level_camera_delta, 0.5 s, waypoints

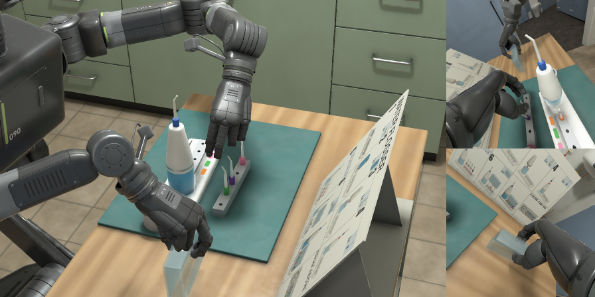R -99 847 862, 0 100 0, 96 0 -28, 28, tips 15 24 124, 24 67 126, 7 67 126, -10 43 56, -22 42 51. L -46 820 1111, -20 98 -7, 11 9 99, 21, tips 15 -29 124, 24 -65 126, 6 -65 126, -10 -40 66, -21 -39 59. Base. Camera 954, -2 60 80, 100 4 0

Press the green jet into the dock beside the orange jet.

R500500500500500500486t503515496i498493498m499492497r500499500l500500500 L517512483500560500501t500500500i500500499m500499500r500500500l500500499 B500500500
